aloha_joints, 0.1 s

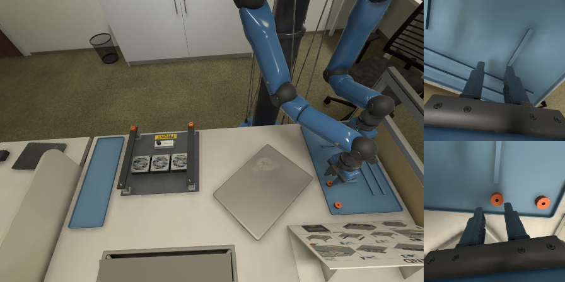R joints -35 32 66 0 -98 110, 529 93 809, 0 0 -100, 97 26 0, 34. L joints 0 -7 122 0 -113 105, 382 214 824, 3 0 -100, -97 -26 -3, 34. Torso joints 647. Base. Camera 852 -352 1598, -56 -3 -83, 4 100 -6
[-0.008, -0.126, 2.132, -0.003, -1.975, 1.839, 0.36, -0.603, 0.565, 1.144, 0.000, -1.713, 1.914, 0.36, 0.647, 0.000, 0.000, 0.000]

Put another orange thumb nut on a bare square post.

[-0.006, -0.126, 2.130, -0.002, -1.975, 1.837, 0.36, -0.607, 0.579, 1.113, 0.000, -1.696, 1.909, 0.36, 0.647, 0.000, 0.000, 0.000]
